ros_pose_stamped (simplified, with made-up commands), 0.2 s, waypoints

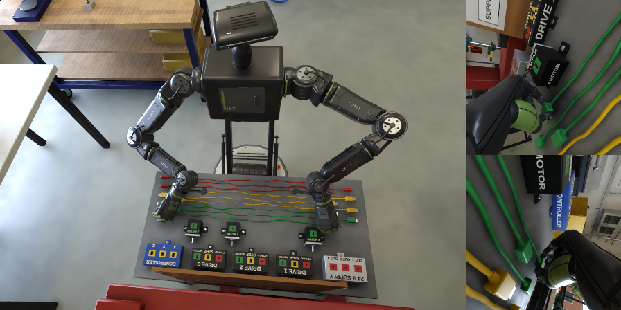R 455 -336 16, -2 -75 -66, 100 2 -5, 2, tips 15 36 123, 16 63 125, 6 43 71, -10 40 63, -21 39 57. L 464 351 18, 0 52 -86, -99 10 6, 3, tips 15 -35 124, 15 -62 125, 6 -44 69, -10 -40 62, -21 -40 55. Base. Camera 756 77 1137, -46 -10 -88, -8 99 -8
right_pose: {position: {x: 0.4549, y: -0.3361, z: 0.0161}, orientation: {x: 0.631, y: 0.658, z: -0.305, w: 0.275}}
right_gripper: {position: 0.0024}
right_thumb: {thumb_x: 0.0150, thumb_y: 0.0358, thumb_z: 0.1234}
right_index: {index_x: 0.0161, index_y: 0.0631, index_z: 0.1249}
right_middle: {middle_x: 0.0061, middle_y: 0.0433, middle_z: 0.0711}
right_ring: {ring_x: -0.0098, ring_y: 0.0403, ring_z: 0.0629}
right_little: {little_x: -0.0209, little_y: 0.0393, little_z: 0.0569}
left_pose: {position: {x: 0.4641, y: 0.3513, z: 0.0176}, orientation: {x: -0.639, y: 0.721, z: 0.200, w: 0.177}}
left_gripper: {position: 0.0030}
left_thumb: {thumb_x: 0.0149, thumb_y: -0.0349, thumb_z: 0.1237}
left_index: {index_x: 0.0155, index_y: -0.0620, index_z: 0.1254}
left_middle: {middle_x: 0.0063, middle_y: -0.0439, middle_z: 0.0694}
left_ring: {ring_x: -0.0096, ring_y: -0.0399, ring_z: 0.0615}
left_little: {little_x: -0.0209, little_y: -0.0399, little_z: 0.0552}
base: {forward: 0.0000, left: 0.0000, turn_left: 0.000}

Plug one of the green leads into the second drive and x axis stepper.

right_pose: {position: {x: 0.4566, y: -0.3255, z: 0.0486}, orientation: {x: 0.639, y: 0.665, z: -0.287, w: 0.258}}
right_gripper: {position: 0.0000}
right_thumb: {thumb_x: 0.0170, thumb_y: 0.0513, thumb_z: 0.1179}
right_index: {index_x: 0.0180, index_y: 0.0461, index_z: 0.1189}
right_middle: {middle_x: 0.0061, middle_y: 0.0433, middle_z: 0.0688}
right_ring: {ring_x: -0.0098, ring_y: 0.0403, ring_z: 0.0606}
right_little: {little_x: -0.0204, little_y: 0.0402, little_z: 0.0549}
left_pose: {position: {x: 0.4661, y: 0.3496, z: 0.0501}, orientation: {x: -0.647, y: 0.724, z: 0.181, w: 0.156}}
left_gripper: {position: 0.0000}
left_thumb: {thumb_x: 0.0194, thumb_y: -0.0629, thumb_z: 0.1112}
left_index: {index_x: 0.0215, index_y: -0.0325, index_z: 0.1114}
left_middle: {middle_x: 0.0063, middle_y: -0.0439, middle_z: 0.0664}
left_ring: {ring_x: -0.0096, ring_y: -0.0399, ring_z: 0.0585}
left_little: {little_x: -0.0209, little_y: -0.0396, little_z: 0.0538}
base: {forward: -0.0001, left: 0.0000, turn_left: 0.000}
